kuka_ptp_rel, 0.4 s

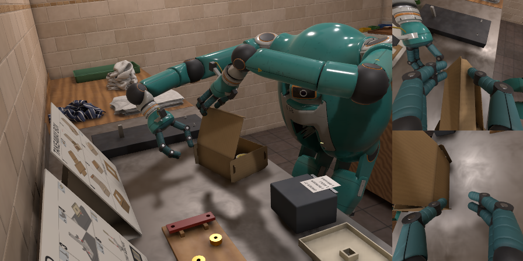R joints 92 42 -61 47 124 -87 27, 598 -95 77, -23 66 -71, 96 2 -29, 39, tips 0 -29 145, 12 28 146, -12 28 146. L joints 98 49 -58 96 108 -61 66, 500 -59 197, 1 -70 -71, -100 -1 0, 38, tips 0 28 145, 12 -28 146, -12 -28 147. Torso joints 439. Base. Camera 1151 813 542, -52 -77 -36, -81 59 -10

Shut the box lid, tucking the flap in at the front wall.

R: PTP_REL {A1 0.71, A2 -5.34, A3 -3.00, A4 -2.41, A5 -2.07, A6 -2.49, A7 4.87}
R: GRIP(39.7)
L: PTP_REL {A1 0.22, A2 0.36, A3 -2.91, A4 4.38, A5 -1.94, A6 0.43, A7 4.97}
L: GRIP(39.2)
SET_torso({t1 1.1})
